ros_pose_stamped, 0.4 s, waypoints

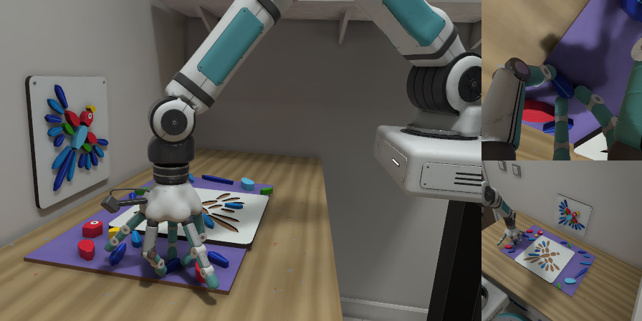R 548 266 26, 0 0 -100, -30 -95 0, 33, tips 0 -25 147, 111 -36 131, 14 20 147, -15 20 147, -110 -35 132. Base. Camera 335 817 350, 17 -96 -23, -98 -18 5
pose: {position: {x: 0.5483, y: 0.2661, z: 0.0262}, orientation: {x: 0.988, y: -0.153, z: -0.002, w: 0.000}}
gripper: {position: 0.0333}
thumb: {thumb_x: 0.0000, thumb_y: -0.0249, thumb_z: 0.1466}
index: {index_x: 0.1108, index_y: -0.0359, index_z: 0.1310}
middle: {middle_x: 0.0145, middle_y: 0.0200, middle_z: 0.1466}
ring: {ring_x: -0.0147, ring_y: 0.0196, ring_z: 0.1469}
little: {little_x: -0.1097, little_y: -0.0353, little_z: 0.1322}
base: {forward: 0.0000, left: 0.0000, turn_left: 0.000}

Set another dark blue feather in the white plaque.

pose: {position: {x: 0.5489, y: 0.2644, z: 0.0300}, orientation: {x: 0.990, y: -0.140, z: 0.001, w: -0.002}}
gripper: {position: 0.0305}
thumb: {thumb_x: 0.0000, thumb_y: -0.0235, thumb_z: 0.1460}
index: {index_x: 0.1093, index_y: -0.0355, index_z: 0.1325}
middle: {middle_x: 0.0134, middle_y: 0.0194, middle_z: 0.1460}
ring: {ring_x: -0.0134, ring_y: 0.0192, ring_z: 0.1466}
little: {little_x: -0.1104, little_y: -0.0357, little_z: 0.1305}
base: {forward: -0.0001, left: 0.0002, turn_left: 0.000}
